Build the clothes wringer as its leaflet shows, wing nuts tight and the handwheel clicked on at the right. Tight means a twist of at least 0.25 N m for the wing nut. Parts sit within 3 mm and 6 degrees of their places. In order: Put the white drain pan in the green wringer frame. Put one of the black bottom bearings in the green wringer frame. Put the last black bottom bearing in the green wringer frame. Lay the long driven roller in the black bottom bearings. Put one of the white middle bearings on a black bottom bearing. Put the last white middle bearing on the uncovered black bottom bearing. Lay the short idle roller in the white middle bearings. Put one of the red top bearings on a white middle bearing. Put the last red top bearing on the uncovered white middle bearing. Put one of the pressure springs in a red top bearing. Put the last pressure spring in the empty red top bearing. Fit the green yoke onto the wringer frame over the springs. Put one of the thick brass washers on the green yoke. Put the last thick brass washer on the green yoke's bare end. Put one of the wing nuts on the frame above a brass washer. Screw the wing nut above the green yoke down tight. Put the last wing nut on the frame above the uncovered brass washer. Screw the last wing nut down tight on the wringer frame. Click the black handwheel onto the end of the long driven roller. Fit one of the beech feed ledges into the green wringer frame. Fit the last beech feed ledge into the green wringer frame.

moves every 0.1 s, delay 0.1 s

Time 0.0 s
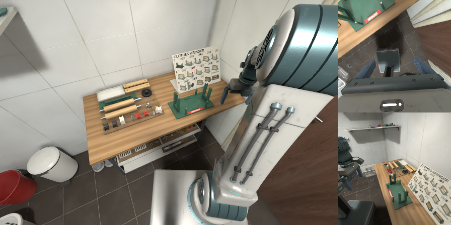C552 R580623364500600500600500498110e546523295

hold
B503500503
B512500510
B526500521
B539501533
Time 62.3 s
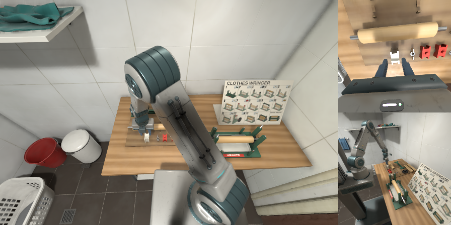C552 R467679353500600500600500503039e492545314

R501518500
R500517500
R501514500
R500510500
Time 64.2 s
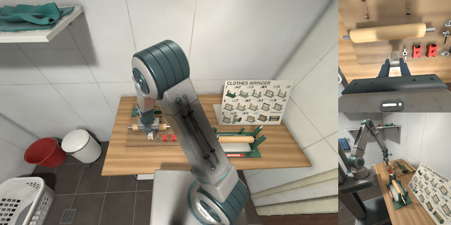C552 R476675352500600501600500504027e497542314

R546464496
R546463496
R546463496
R547464495
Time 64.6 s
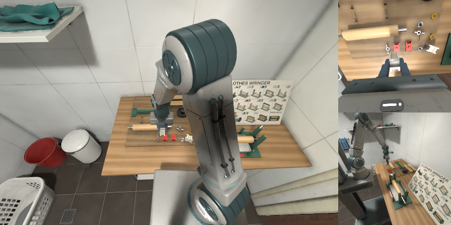C552 R494661350499600500600501503027e512531306

R549467495
R550470495
R552475496
R554480495
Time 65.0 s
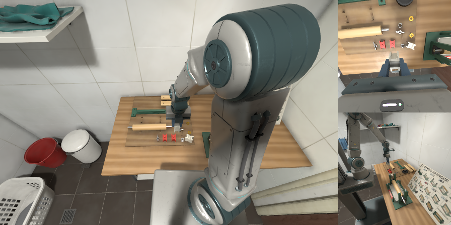C552 R514648348499600500600501503027e527523294

R557485496
R558489495
R558492495500501499500
R558495495
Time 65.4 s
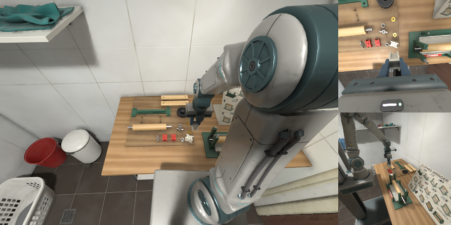C552 R536642347499600500600501503027e536520286

R555496495
R551497496
R542500496
R532504497
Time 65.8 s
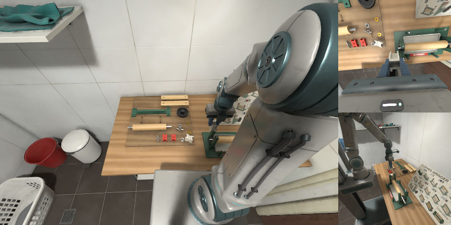C552 R557641345500600500600500502027e540520284

R518508499
R507509500
R501507500
hold
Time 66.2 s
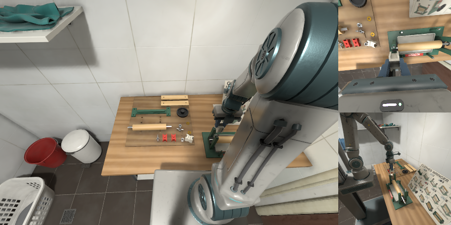C552 R564644344500600500600500502027e541521287

hold
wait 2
R500508502
R500516503501500500500
R500520502
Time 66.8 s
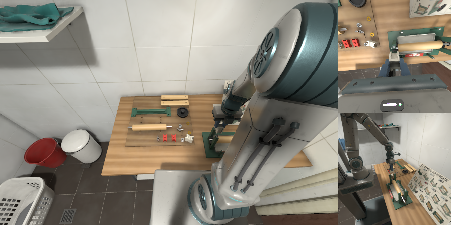C552 R564645344500600500600500502027e541521289

R500518501
R500514499
R500511500
R500512500
